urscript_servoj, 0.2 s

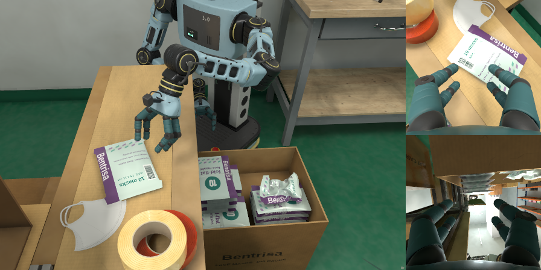R joints 21 20 -102 105 -61 -51 3, 265 148 504, 65 71 -26, -72 69 7, 70, tips 19 -43 131, 19 43 131, -19 43 131, -19 -43 131. L joints 88 43 -60 67 64 -84 116, 680 336 829, 54 2 -84, 12 -99 5, 51, tips 19 33 131, 19 -34 131, -19 -34 131, -19 34 131. Torso joints 398. Camera 1046 828 1397, -56 -49 -67, -66 75 1
servoj([0.3632, 0.3472, -1.7795, 1.8259, -1.0623, -0.8850, 0.0502]) # right
rq_move(95) # right
set_thumb([0.019, -0.043, 0.131]) # right
set_index([0.019, 0.043, 0.131]) # right
set_middle([-0.019, 0.043, 0.131]) # right
set_ring([-0.019, -0.043, 0.131]) # right
servoj([1.5306, 0.7444, -1.0486, 1.1717, 1.1153, -1.4727, 2.0299]) # left
rq_move(139) # left
set_thumb([0.019, 0.033, 0.131]) # left
set_index([0.019, -0.034, 0.131]) # left
set_middle([-0.019, -0.034, 0.131]) # left
set_ring([-0.019, 0.034, 0.131]) # left
set_torso([0.398])

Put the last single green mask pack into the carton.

servoj([0.3638, 0.3474, -1.7797, 1.8265, -1.0609, -0.8841, 0.0492]) # right
rq_move(94) # right
set_index([0.019, 0.043, 0.132]) # right
servoj([1.5898, 0.4681, -1.1213, 0.8443, 0.9250, -1.3447, 2.1131]) # left
set_middle([-0.019, -0.034, 0.132]) # left
